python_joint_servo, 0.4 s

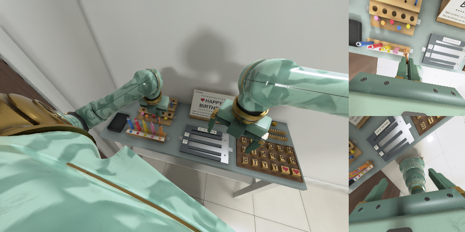R joints 100 9 -97 106 126 -99 126, 348 25 1130, 0 0 -100, 0 -100 0, 110. L joints 10 46 -12 128 97 -140 -71, 357 327 1020, 16 6 -98, 35 -94 0, 7. Torso joints 458. Base. Camera 93 44 1488, 50 36 -79, 59 -81 0
right.servo_j([1.746, 0.157, -1.698, 1.843, 2.193, -1.723, 2.199])
right.gripper.move(0.110)
left.servo_j([0.182, 0.797, -0.212, 2.234, 1.698, -2.441, -1.242])
left.gripper.move(0.007)
torso.move(0.458)
base.move(0.000, 0.000, 0.000)

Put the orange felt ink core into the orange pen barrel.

left.servo_j([0.144, 0.754, -0.197, 2.211, 1.614, -2.407, -1.311])
left.gripper.move(0.004)
